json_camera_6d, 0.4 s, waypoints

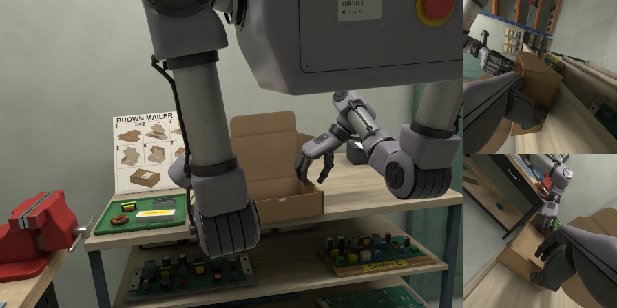R 235 74 977, -7 91 40, -98 0 -18, 30, tips 14 24 124, 22 69 126, 5 69 125, -13 67 121, -32 66 110. L 11 159 971, 7 61 79, -99 13 -1, 4, tips 17 -40 122, 22 -60 126, 5 -59 125, -12 -58 121, -31 -62 109. Base. Camera 1268, -8 -97 -25
{"right": {"position": [0.235, 0.074, 0.977], "rotation": [0.168, 0.404, -0.899, -0.983, 0.002, -0.183], "gripper": 0.030, "thumb": [0.014, 0.024, 0.124], "index": [0.022, 0.069, 0.126], "middle": [0.005, 0.069, 0.125], "ring": [-0.013, 0.067, 0.121], "little": [-0.032, 0.066, 0.110]}, "left": {"position": [0.011, 0.159, 0.971], "rotation": [0.103, 0.785, -0.612, -0.992, 0.125, -0.006], "gripper": 0.004, "thumb": [0.017, -0.040, 0.122], "index": [0.022, -0.060, 0.126], "middle": [0.005, -0.059, 0.125], "ring": [-0.012, -0.058, 0.121], "little": [-0.031, -0.062, 0.109]}, "base": [0.000, 0.000, 0.000]}

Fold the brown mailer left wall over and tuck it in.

{"right": {"position": [0.293, 0.005, 0.990], "rotation": [0.023, 0.262, -0.965, -0.951, -0.293, -0.102], "gripper": 0.042, "thumb": [0.015, 0.017, 0.124], "index": [0.023, 0.077, 0.125], "middle": [0.005, 0.077, 0.125], "ring": [-0.014, 0.077, 0.121], "little": [-0.034, 0.077, 0.109]}, "left": {"position": [0.012, 0.159, 0.971], "rotation": [0.101, 0.787, -0.608, -0.992, 0.123, -0.005], "gripper": 0.000, "thumb": [0.017, -0.057, 0.115], "index": [0.021, -0.046, 0.120], "middle": [0.005, -0.054, 0.123], "ring": [-0.012, -0.057, 0.121], "little": [-0.031, -0.061, 0.109]}, "base": [0.000, 0.000, 0.000]}
